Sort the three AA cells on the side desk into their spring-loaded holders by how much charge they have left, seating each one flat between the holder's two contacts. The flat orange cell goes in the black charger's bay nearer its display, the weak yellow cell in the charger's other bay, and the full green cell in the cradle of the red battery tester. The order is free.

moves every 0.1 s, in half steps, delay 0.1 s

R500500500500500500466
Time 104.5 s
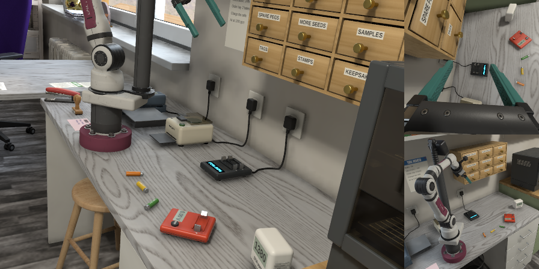C519 R507523533558574467423536447080

R496506493501504502500
R487518482501508504500
R477532467502514509500
R471542454505520512500
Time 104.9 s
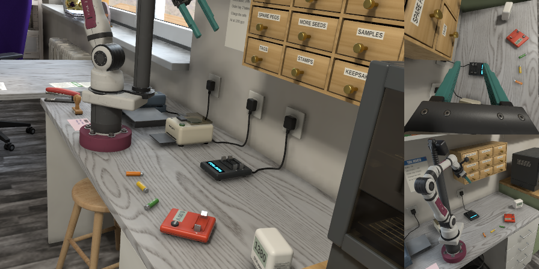C519 R504527529554577465419535452046

R464552446507526515500
R461558442507530518500
R462560440506532519500
R463558442503534519500
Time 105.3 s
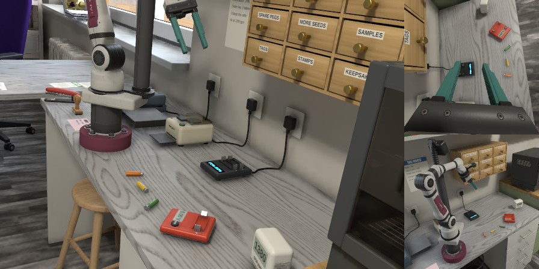C519 R497539517537584460408527472046

R465558443501534520500
R467556446501534520500
R469556448498534520500
R470556449496532520500
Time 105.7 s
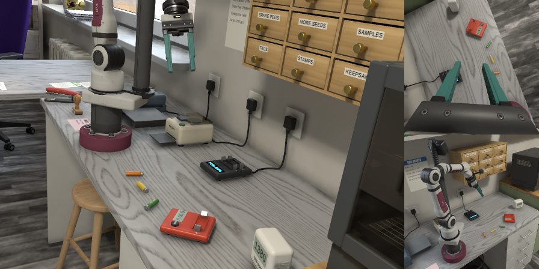C519 R490552505514588455401513496046

R472556452492532518500
R475556453489532518500
R478556453484530519500
R479558454482528518500
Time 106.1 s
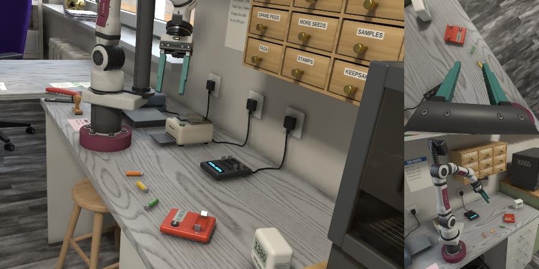C519 R484564495491585449402500519046

R485562455477524517500
R488566455473522515500
R491572455469518510500
R494580453468514509500
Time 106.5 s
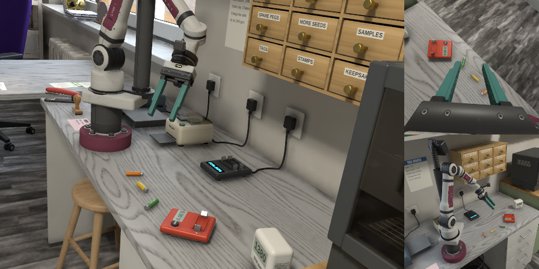C519 R481579485472573438407495536046

R499588456470510505500
R505594459474506501500
R506594464480504498500
R505590469486502499500
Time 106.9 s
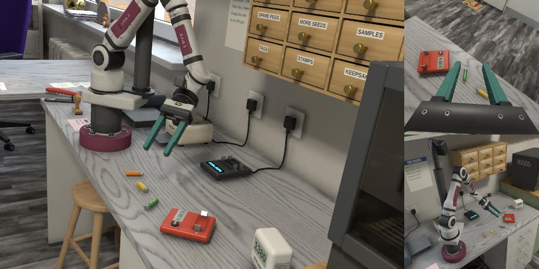C519 R481598476466560428410499543046

R505580475492502499500
R504566480
R504550486500500500500
R502536490
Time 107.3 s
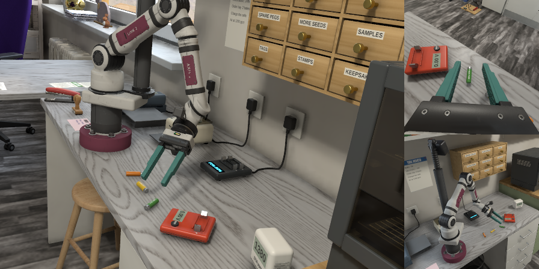C519 R481613471464557426410500544046

R500522494
R502508499502500499500
hold
R500500500500500500500
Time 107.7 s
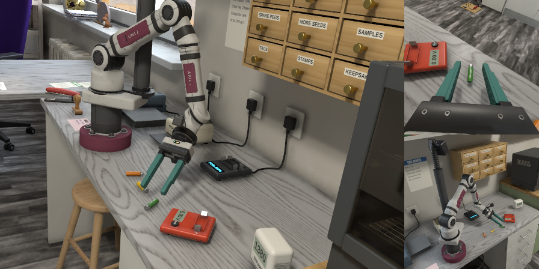C519 R481616471464557427410500544046

hold
R500500500500500500486
R500506497
R496516493
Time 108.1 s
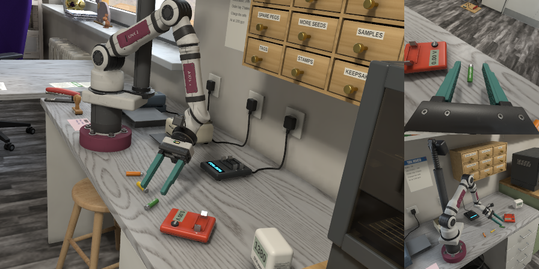C519 R481616470464557427410500544039

R495528491
R495534491
R496532495
R499526498
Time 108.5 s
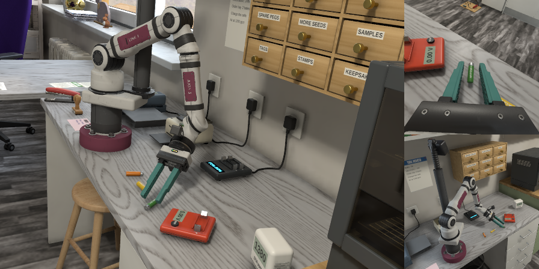C519 R480623469463557427411500545032

R500516500
hold
hold
R500500500500498500468
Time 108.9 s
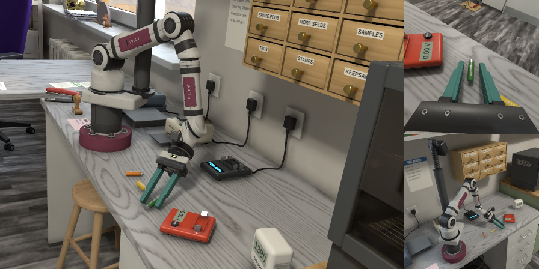C519 R480625469464557426410500544032

hold
hold
hold
hold
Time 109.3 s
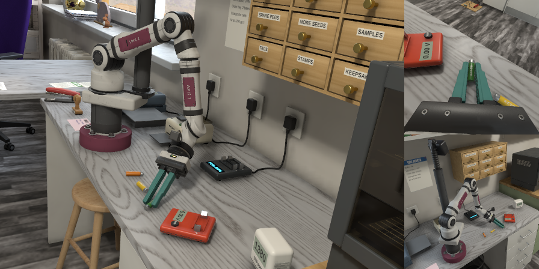C519 R480625469464557426410500544013

hold
R504482499499500498500
R510464494497500497500
R526450481496498495500
R545444467496494495500
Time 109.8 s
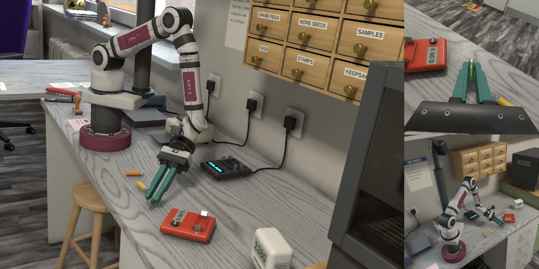C519 R483618467466557425410503543013

R566450454500486500500
R579462445503482503500
R587474441504480505500
R582486443502480506500
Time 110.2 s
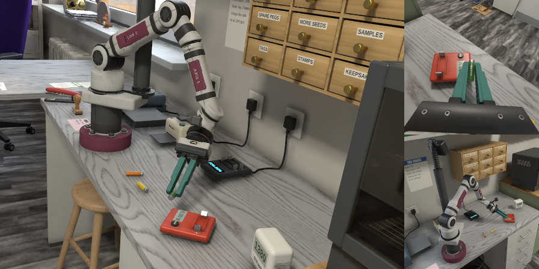C519 R499610456473558423406500533013

R571498450500484503500
R557506462499488498500
R540512473497492497500
R527512482
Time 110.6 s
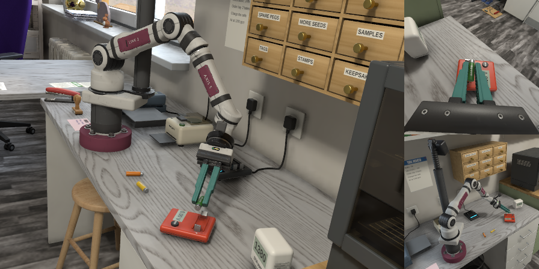C519 R511610447479558421403499525013

R513508491
hold
hold
hold
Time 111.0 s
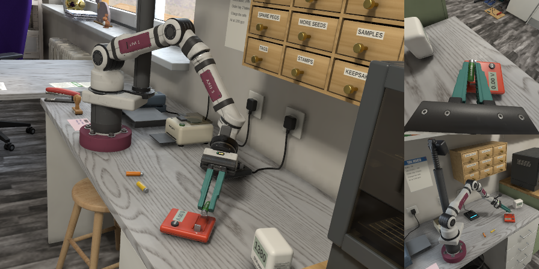C519 R513611446480557421403500525013

R495508497
R489516496
R490518498
R493518498500498500500
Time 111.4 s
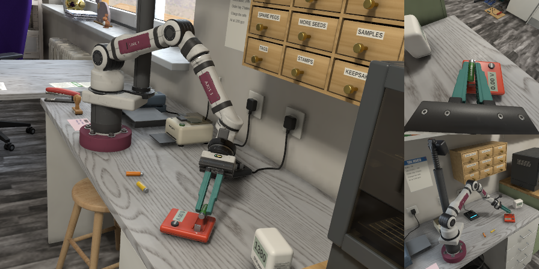C519 R512614445480557421403500525013

R497516500
R500514500
R502512499
R499512498500500500510
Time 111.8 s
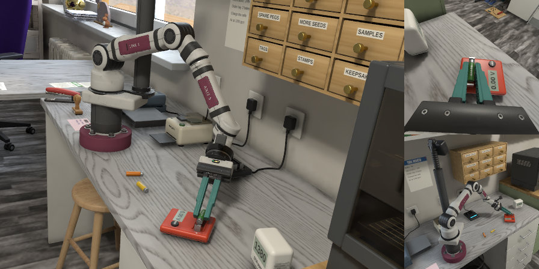C519 R511617445480557420403500524013

R499508498500500500505
R500502500
hold
hold
R501492502
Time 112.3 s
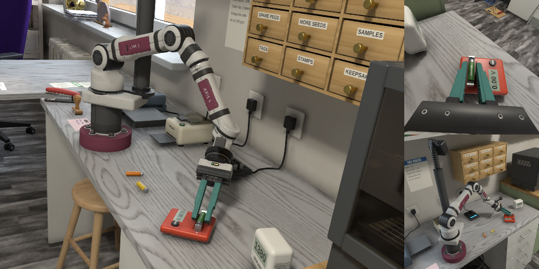C519 R511618445480557420403500524018

R501484504
R501484504
R501488502
R500492500
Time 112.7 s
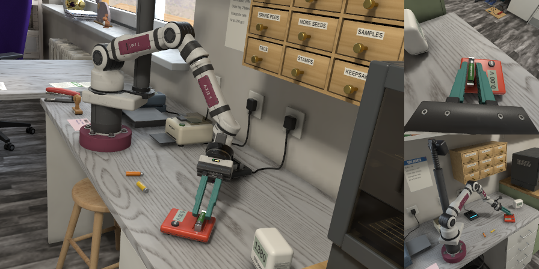C519 R511615445480557420403500524018

hold
hold
R500500500500500500482
hold
hold
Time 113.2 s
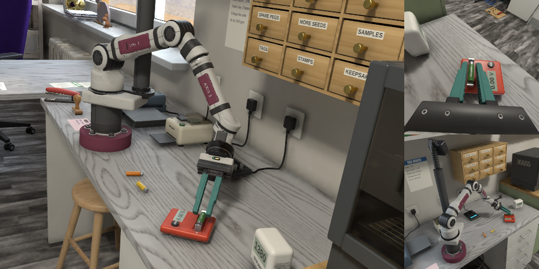C519 R511615445480557420403500524018

hold
R500502500
R500506500
R500508500
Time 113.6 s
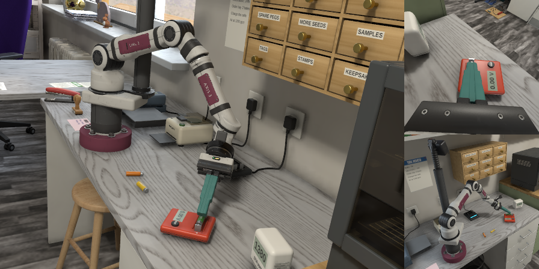C519 R511615445480557420403500524000

R500510500
R500510500
hold
hold
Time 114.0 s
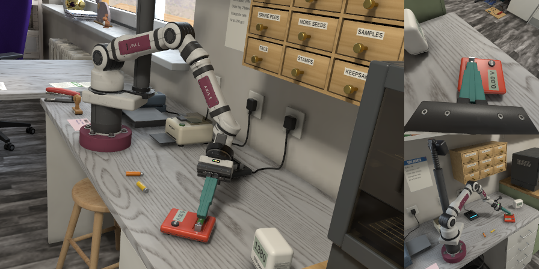C519 R511616445480557420403500524000

R497490503
R494470508502504496540
R481454521506518482500
R466454537511532467500
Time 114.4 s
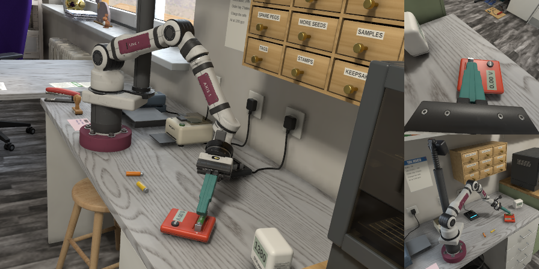C519 R510612447480558421404503527000

R455468546516548454500
R452484552521560448500
R453494553521566445500
R456502553523570446500
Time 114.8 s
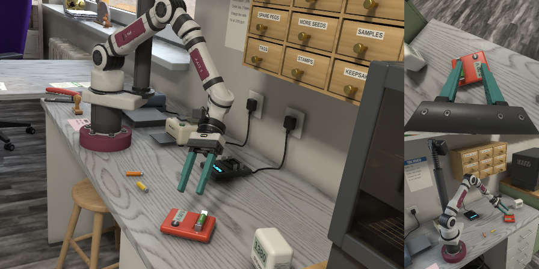C519 R501606457478575437426529561040

R458506552522574449500
R458508552522576452500
R459510554521576453500
R459512554520578456500
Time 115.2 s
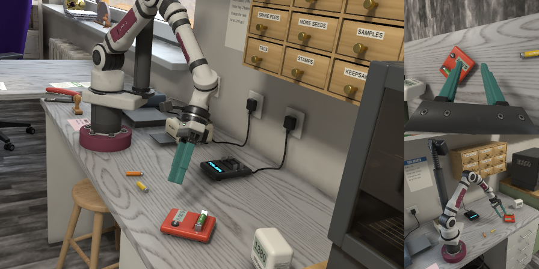C519 R492607468482590461481536592040

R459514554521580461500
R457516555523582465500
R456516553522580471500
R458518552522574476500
